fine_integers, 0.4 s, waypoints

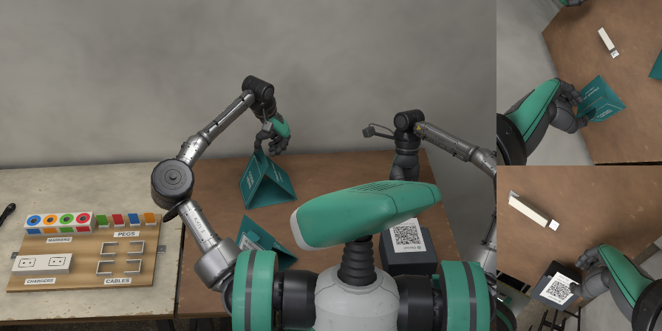R 479 -130 88, -90 -3 -43, 43 5 -90, 36, tips 15 21 124, 21 73 125, 4 73 125, -12 73 122, -27 75 109. L 594 226 165, 2 44 -90, -29 86 42, 29, tips 15 -25 124, 21 -69 125, 4 -69 125, -12 -69 122, -27 -72 109. Base. Camera -584 77 1247, 71 12 -69, 11 -99 -7
47850,-13047,8804,-14747,-15855,9631,3628,1465,2145,12446,2078,7260,12518,414,7285,12490,-1234,7323,12173,-2748,7539,10910,59393,22647,16502,-4224,29447,6857,2909,1522,-2484,12398,2067,-6907,12510,413,-6878,12531,-1241,-6944,12174,-2729,-7173,10919,0,0,0

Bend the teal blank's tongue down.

47859,-13019,8786,-14768,-15864,9636,3657,1461,2120,12449,2076,7277,12521,412,7273,12492,-1237,7380,12170,-2743,7529,10909,59041,23695,14346,-4185,29434,6587,2922,1453,-2480,12381,2068,-6848,12509,411,-6846,12531,-1244,-6937,12177,-2727,-7175,10918,-27,-41,0
